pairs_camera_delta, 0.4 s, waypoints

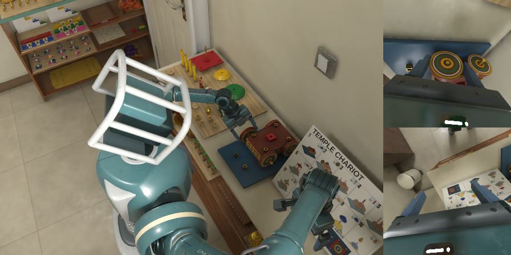R 302 260 921, 9 65 76, -30 -71 64, 110. L 239 23 1503, 52 68 51, 81 -59 -4, 78. Base. Camera 1238, -9 -65 -76

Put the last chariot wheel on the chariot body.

R: position x=+0 y=+1 z=+1 | L: position x=+5 y=+7 z=-7 rotation rx=+0.4 ry=+0.3 rz=+0.5 grip=-7 | base forward=+0 left=+0 turn_left=+0.0
